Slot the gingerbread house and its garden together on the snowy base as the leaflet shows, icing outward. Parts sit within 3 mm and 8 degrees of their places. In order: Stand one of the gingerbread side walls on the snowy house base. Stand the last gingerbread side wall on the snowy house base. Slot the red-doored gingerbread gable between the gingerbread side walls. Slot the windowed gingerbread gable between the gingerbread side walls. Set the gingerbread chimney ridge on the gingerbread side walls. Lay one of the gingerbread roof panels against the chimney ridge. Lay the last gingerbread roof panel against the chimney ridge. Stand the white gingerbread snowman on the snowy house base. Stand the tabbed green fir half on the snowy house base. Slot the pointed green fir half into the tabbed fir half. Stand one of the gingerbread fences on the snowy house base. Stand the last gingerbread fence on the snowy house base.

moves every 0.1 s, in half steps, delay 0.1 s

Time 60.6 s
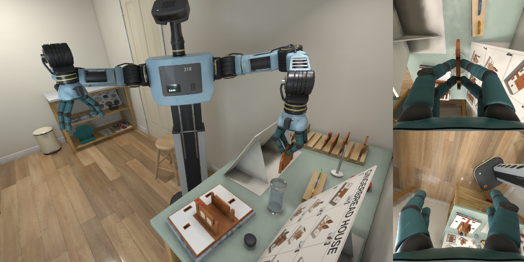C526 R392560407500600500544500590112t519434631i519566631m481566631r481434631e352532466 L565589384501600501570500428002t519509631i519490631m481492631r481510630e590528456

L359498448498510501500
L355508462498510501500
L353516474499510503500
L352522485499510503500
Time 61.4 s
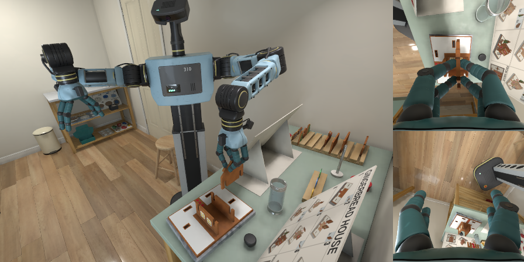C526 R391560407500600500544500590112t519434631i519566631m481566631r481434631e352532466 L517595373501600501562500421002t519509631i519490631m481492631r481510630e563528433

L401546495499506503500
L424550495
L446552498
L470550500
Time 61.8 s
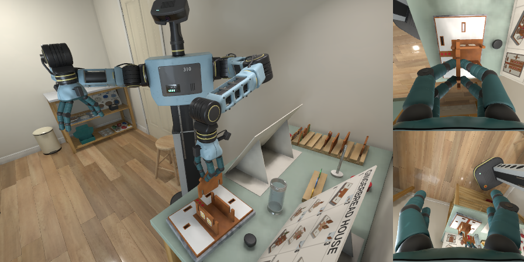C526 R391560407500600500544500590112t519434631i519566631m481566631r481434631e352532466 L502603372501600501560501420002t519509631i519490631m481491631r481510630e551533429

L485542501498500501500
L496530501
L501518502
hold
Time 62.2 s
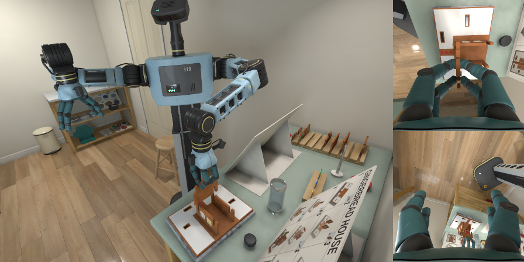C526 R392560407500600500544500590112t519434631i519566631m481566631r481434631e352532466 L500609372500600501560500420002t519509631i519490631m481491631r481510630e549536428

hold
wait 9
L505500502
L506500504
hold
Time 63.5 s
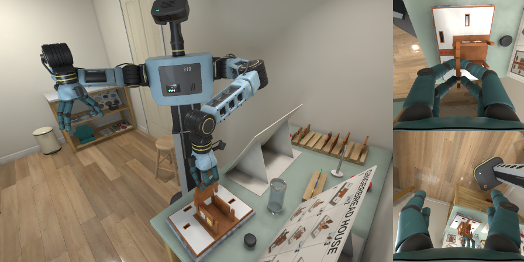C526 R391560407500600500544500590112t519434631i519566631m481566631r481434631e352532466 L500610372500600500560500420002t519509631i519490631m481491631r481510630e549536428

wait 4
L501500502
hold
L501504504
L503510503
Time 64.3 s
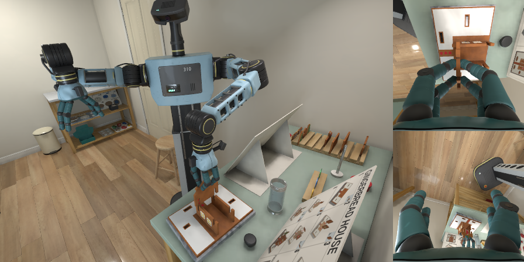C526 R391560407500600500544500590112t519434631i519566631m481566631r481434631e352532466 L500610372500600500560500420002t519509631i519490631m481491631r481510630e549537428

L503518503
L503528503
L501536502
L501542502
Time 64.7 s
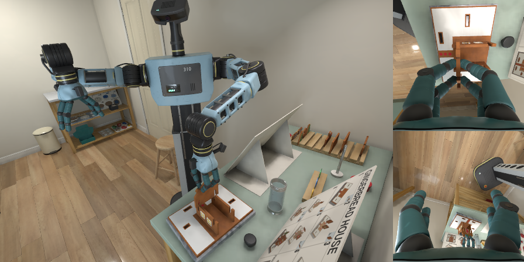C526 R391560407500600500544500590112t519434631i519566631m481566631r481434631e352532466 L500614372500600501560500420002t519509631i519490631m481491631r481510630e549539428

L501544504
L501542504
L503538503
L503530503500498500500
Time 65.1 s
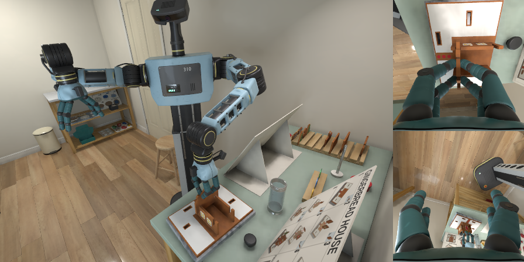C526 R391560407500600500544500590112t519434631i519566631m481566631r481434631e352532466 L500621372500600501560500420002t519509631i519490631m481491631r481510630e547543428

L503522503
hold
hold
hold
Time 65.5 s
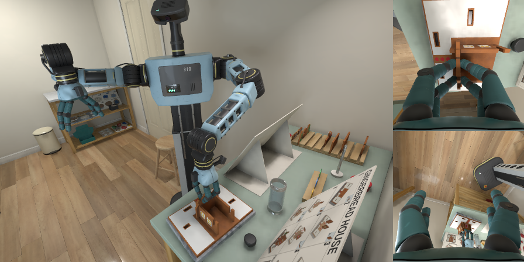C526 R391560407500600500544500590112t519434631i519566631m481566631r481434631e352532466 L500625372500600501560500420002t519509631i519490631m481491631r481510630e547544428

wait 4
Lt500496498i500507497m500506498r500494497
Lt501500500i500499500m500501500r500499500
Lt500502500i500498500m500498500r500502500
Lt500504500i500496500m500496500r500504500
Lt500504500i500496500m500496500r500504500
Li500497500
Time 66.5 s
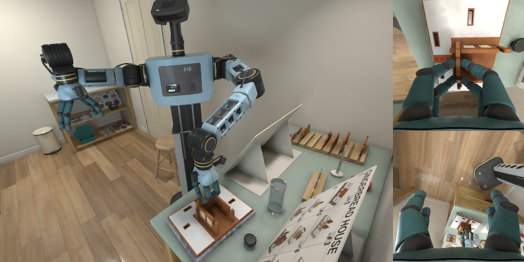C526 R391560407500600500544500590112t519434631i519566631m481566631r481434631e352532466 L500625372500600501560500420008t519512631i519487631m481489631r481513631e547544428

Lt500503500m500497500
hold
L501490504
L501476502m500499500
L509448501e511470500
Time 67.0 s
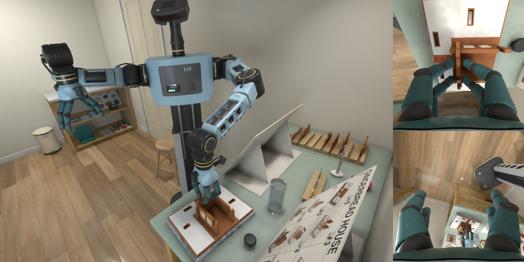C526 R391560407500600500544500590112t519434631i519566631m481566631r481434631e352532466 L500624372500600501560500420014t519515631i519485631m481485631r481515631e547544428

L520420502r500501500e524452502
L550406503500498500500
L589412505501494502500
L625430505501490502500
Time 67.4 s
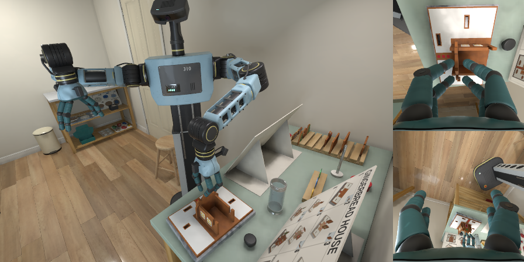C526 R391560407500600500544500590112t519434631i519566631m481566631r481434631e352531467 L505612372500600500561500421014t519515631i519485631m481485631r481516631e554535429

L646448505502488499500
L656464508502486499500
L660474513502486499500
L658482520500484500500
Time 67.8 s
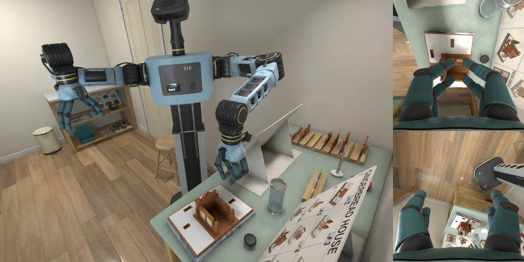C526 R392560407500600500544500590112t519434631i519566631m481566631r481434631e352531467 L528603373500600500566500425014t519515631i519485631m481485631r481516631e571531437

L659486529500484500500
L655492543501484497500
L650496557501484497500
L642498573501484497500e573496587
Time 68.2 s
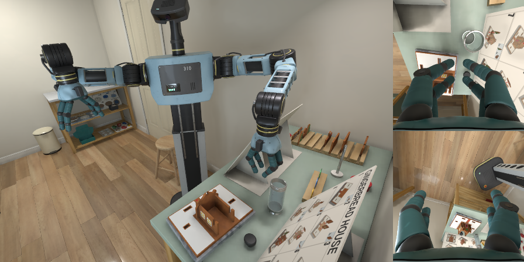C526 R392560407500600500544500590112t519434631i519566631m481566631r481434631e352532467 L554601378500600500573500431014t519515631i519485631m481485631r481516631e586531449

L636496583500486500500
L632498591500488500500
L628496597
L627498599
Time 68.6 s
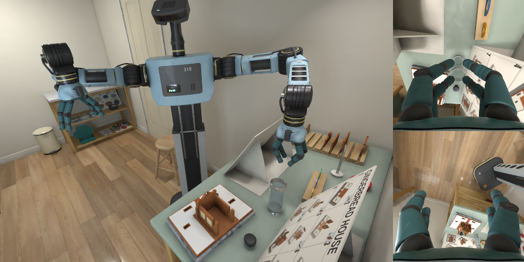C526 R392560407500600500544500590112t519434631i519566631m481566631r481434631e352532466 L577600391500600499578500437014t519515631i519485631m481485631r481516631e597532468

L627498599
L623498594
L614498589
L594498573
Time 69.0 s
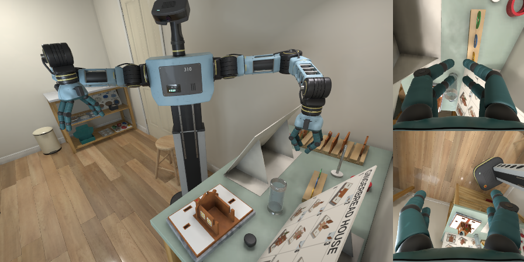C526 R392560407500600500544500590112t519434631i519566631m481566631r481434631e352532466 L598600407499600499578500438014t519515631i519485631m481485631r481516631e603537486

L566498553
L539498531
L518498515
hold
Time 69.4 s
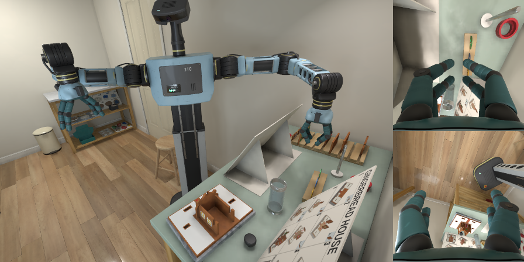C526 R392560407500600500544500590112t519434631i519566631m481566631r481434631e352532466 L609600416500600500578500438014t519515631i519485631m481485631r481516631e603539492

hold
hold
hold
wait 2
L496498501
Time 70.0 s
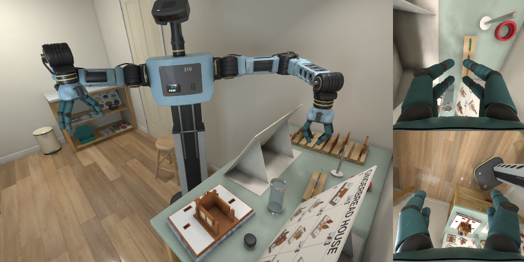C526 R392560407500600500544500590112t519434631i519566631m481566631r481434631e352532466 L609600416500600500578500438014t519515631i519485631m481485631r481516631e603539493

hold
hold
hold
hold
B496504497
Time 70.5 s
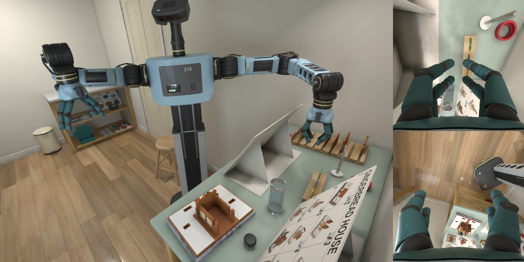C526 R392560407500600500544500590112t519434631i519566631m481566631r481434631e352532466 L609600416500600500578500438014t519515631i519485631m481485631r481516631e603539492

B488512492
L502500506 B479521486
B472528481
B465535477
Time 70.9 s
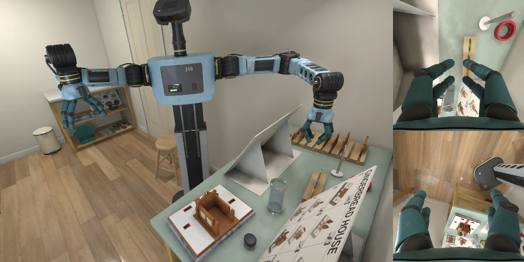C526 R394561415500600501547499588112t519434631i519566631m481566631r481434631e358532480 L611600418500600500577500436014t519515631i519485631m481485631r481516631e610539497

B460540474
B457544471
B455546469
B455547469
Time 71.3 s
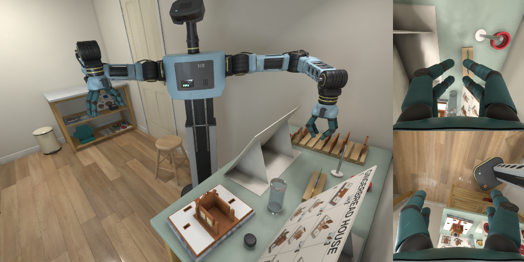C526 R404560442500600500554500584112t519434631i519566631m481566631r481434631e373532509 L621600427500600500571500430014t519515631i519485631m481485631r481516631e626539504

B456545470
B459542472
B463537475
B469531479
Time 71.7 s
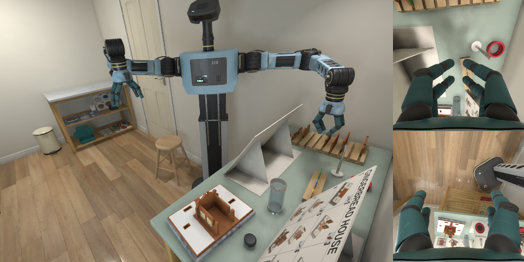C526 R417560468500600500561500579112t519434631i519566631m481566631r481434631e391532536 L632600434500600500565500424014t519515631i519485631m481485631r481516631e643539510

B476524484
B485516490
B493507495
hold
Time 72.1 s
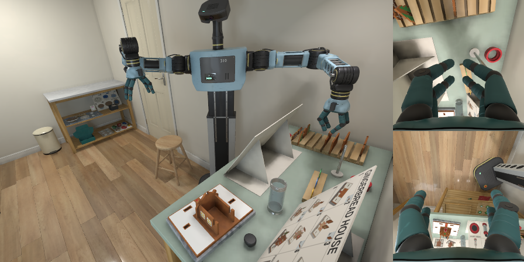C526 R424559480500600500564500577112t519434631i519566631m481566631r481434631e399532547 L637600437500600500561500421014t519515631i519485631m481485631r481516631e650539512

hold
hold
hold
hold
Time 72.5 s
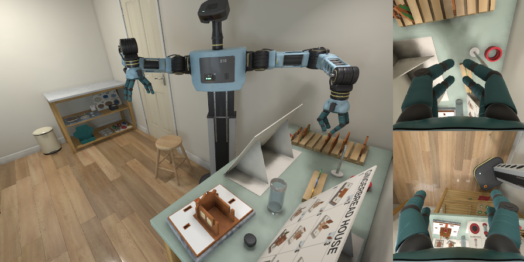C526 R423560479500600500564500576112t519434631i519566631m481566631r481434631e399532547 L636600436500600500561500421014t519515631i519485631m481485631r481516631e649539512

L517500507
L534502507500498500500
L570504513500494500500
L607508519500490500500
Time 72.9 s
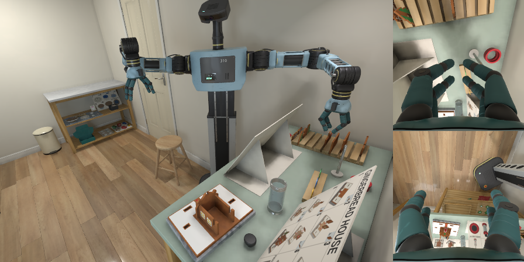C526 R423560480500600500564500576112t519434631i519566631m481566631r481434631e399532547 L640600437500600500562500421014t519515631i519485631m481485631r481516631e650540513

L633510529500486500500
L646512535499484498500
L650514540499484498500
L647516543499484498500
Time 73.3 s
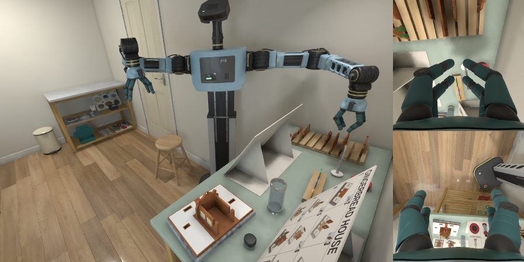C526 R423560480500600500564500576112t519434631i519566631m481566631r481434631e399532547 L662602441499600500568501426014t519515631i519485631m481485631r481516631e651541517

L641524550
L634534554
L618546558
L598552554
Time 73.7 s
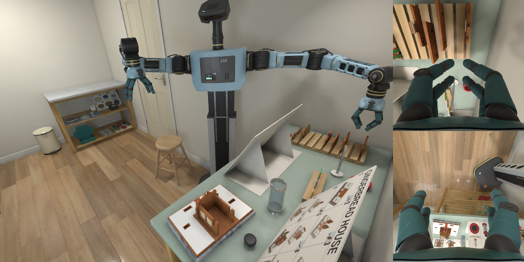C526 R423560480500600500564500576112t519434631i519566631m481566631r481434631e399532547 L685607449498600500572501430014t519515631i519485631m481485631r481516631e651541517

L571554545
L546552533
L526540518
L512526509
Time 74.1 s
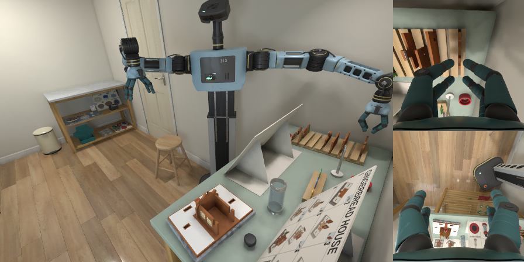C526 R424560480500600500564500576112t519434631i519566631m481566631r481434631e399532547 L697616456499600500572501430014t519515631i519485631m481485631r481516631e650542513

L504512505
hold
hold
hold
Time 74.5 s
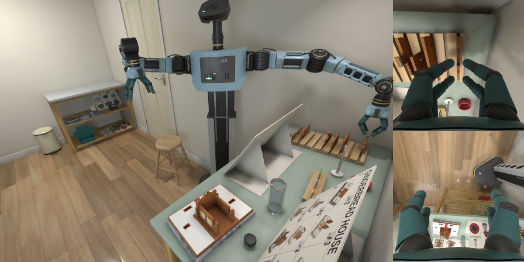C526 R423560480500600500564500576112t519434631i519566631m481566631r481434631e399532547 L698619457500600500572500430014t519515631i519485631m481485631r481516631e650542513

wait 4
R499500503
L496498501
hold
hold
hold
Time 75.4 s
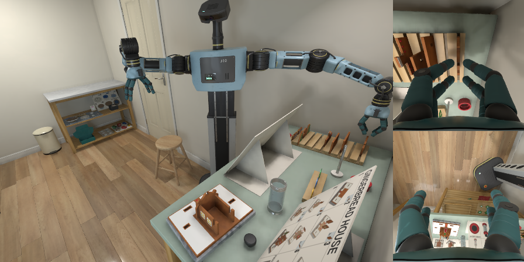C526 R423560480500600500564500576112t519434631i519566631m481566631r481434631e399532547 L697619457500600500572500430014t519515631i519485631m481485631r481516631e650542513

hold
L501510504
L503522508500498500500
L503532508
L504534505
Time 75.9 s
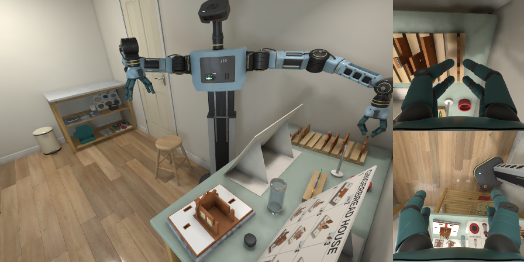C526 R423560480500600500564500576112t519434631i519566631m481566631r481434631e399532547 L698621457500600500572500431014t519515631i519485631m481485631r481516631e649542511

L501536504
L501536504
L499532503
L499524503
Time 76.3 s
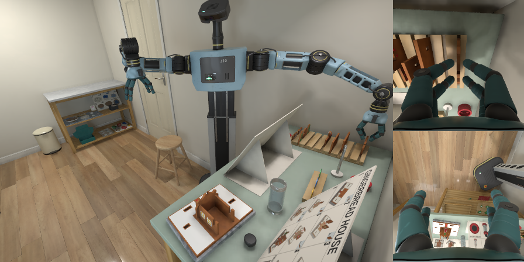C526 R424560480500600500564500576112t519434631i519566631m481566631r481434631e399532547 L698628458500600500572500431014t519515631i519485631m481485631r481516631e648544508

L499514503
hold
hold
Lt500495500i500505500m500506500r500495500
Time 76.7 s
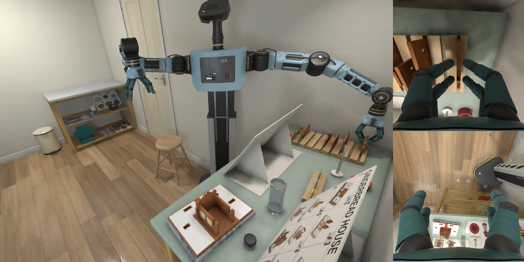C526 R424560480500600500564500576112t519434631i519566631m481566631r481434631e399532547 L698630458500600500572500431014t519515631i519485631m481485631r481516631e647545507

hold
Lm500506500
Lt500495500i500505500m500506500r500495500
Lt500495500i500505500m500506500r500495500
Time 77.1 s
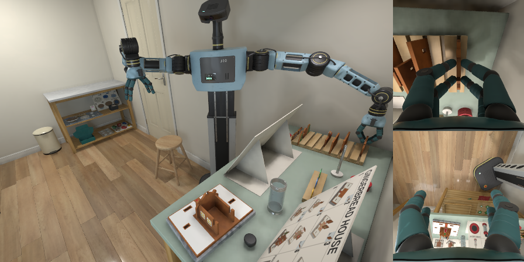C526 R423560480500600500564500576112t519434631i519566631m481566631r481434631e399532547 L698630458500600500572500431006t519511631i519489631m481490632r481512631e647545506

Lt500499499i500502499m500503498r500498499
Lt500497498i500507497m500508496r500493497
Lt500493496i500512494m500513493r500489494
L498496501t500492496i500513494m500514493r500487494
L498484501i500512494
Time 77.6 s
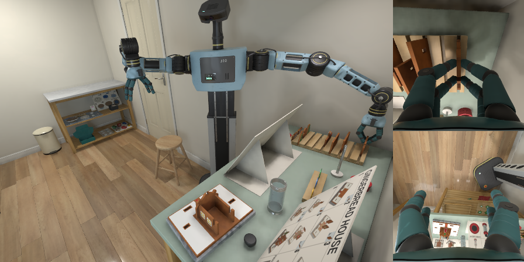C526 R424560480500600500564500576112t519434631i519566631m481566631r481434631e399532547 L698630458500600500572500431002t519509630i519491631m481492631r481510631e647545507

L499472503m500513494
L499464503
L499464504i500511495
L499474503
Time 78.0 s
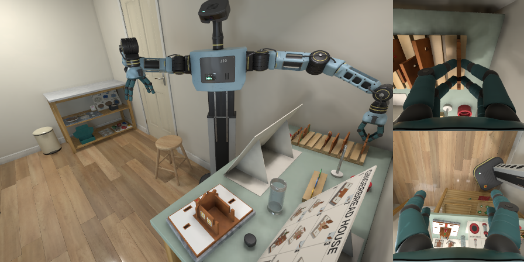C526 R423560480500600500564500576112t519434631i519566631m481566631r481434631e399532547 L698626458500600500572500431002t519509630i519491631m481492631r481510631e649543509

L499484503
hold
hold
hold
L499490503
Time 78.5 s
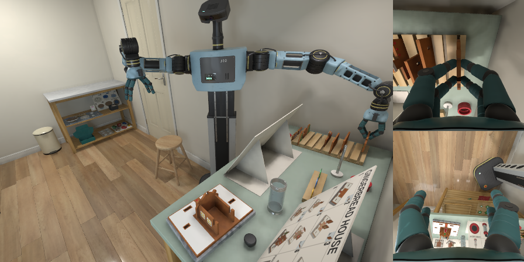C526 R424560480500600500564500576112t519434631i519566631m481566631r481434631e399532547 L698624457500600500572500431002t519509630i519491631m481492631r481510631e649543510

L494478500500502500500
L475458490500510500500
L453442474500522500500
L422436460500542500500
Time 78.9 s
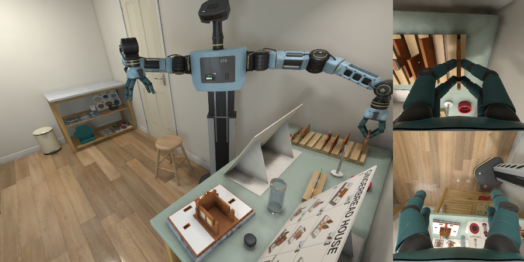C526 R424560480500600500564500576112t519434631i519566631m481566631r481434631e399532547 L696620456500600500570500429002t519509630i519491631m481492631r481510631e650542514

L398440447500562500500
L380450443500582500500
L368460445500594500500
L359470457501602502500
